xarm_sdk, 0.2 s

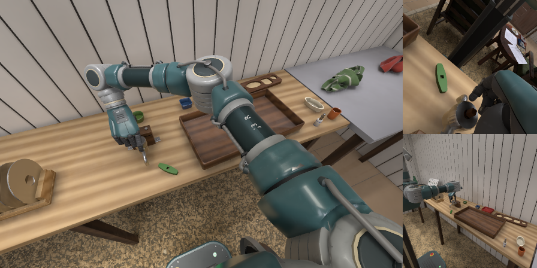R 510 57 105, 1 -1 -100, -100 -9 -1, 36, tips 15 12 125, 14 81 125, 6 44 74, -10 41 64, -21 39 59. Base. Head -21 52. Camera 125 -27 573, 57 -22 -79, -36 -93 0
arm.set_servo_cartesian([510.0, 56.6, 105.4, -179.6, -0.3, -84.7])
arm.set_gripper_position(317)
arm.move_thumb(15.3, 11.7, 124.6)
arm.move_index(14.4, 81.5, 125.0)
arm.move_middle(6.1, 43.6, 73.9)
arm.move_ring(-9.9, 40.7, 63.7)
arm.move_little(-21.3, 39.2, 58.7)
base.move(0.0, 0.0, 0.0)
head.move(-21.0, 52.1)

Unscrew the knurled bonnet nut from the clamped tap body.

arm.set_servo_cartesian([510.7, 55.4, 105.1, -179.6, 0.1, -111.9])
arm.set_gripper_position(316)
arm.move_thumb(15.2, 11.6, 124.6)
arm.move_index(14.4, 81.7, 125.0)
arm.move_middle(6.1, 43.5, 73.4)
arm.move_ring(-9.9, 40.7, 65.7)
arm.move_little(-21.2, 39.3, 59.4)
base.move(0.2, 0.0, 0.0)
